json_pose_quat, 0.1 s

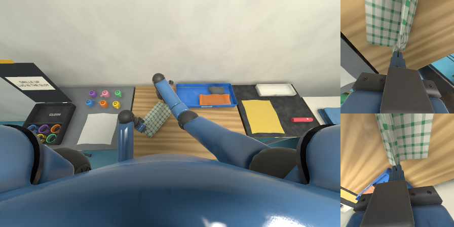R 570 31 892, -7 -17 -98, 57 80 -18, 2. L 348 182 890, 4 -18 -98, -58 -80 12, 2. Base. Head 0 63. Camera 94 0 1627, 45 0 -89, 0 -100 0
{"right": {"position": [0.570, 0.031, 0.892], "rotation": [0.007, -0.300, -0.949, 0.093], "gripper": 0.002}, "left": {"position": [0.348, 0.182, 0.890], "rotation": [0.079, 0.949, -0.303, 0.049], "gripper": 0.002}, "base": [0.000, 0.000, 0.000], "head": [-0.001, 1.099]}

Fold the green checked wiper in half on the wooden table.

{"right": {"position": [0.587, 0.055, 0.869], "rotation": [-0.059, -0.309, -0.944, 0.100], "gripper": 0.000}, "left": {"position": [0.367, 0.207, 0.868], "rotation": [0.112, 0.946, -0.303, 0.031], "gripper": 0.000}, "head": [-0.004, 1.097]}
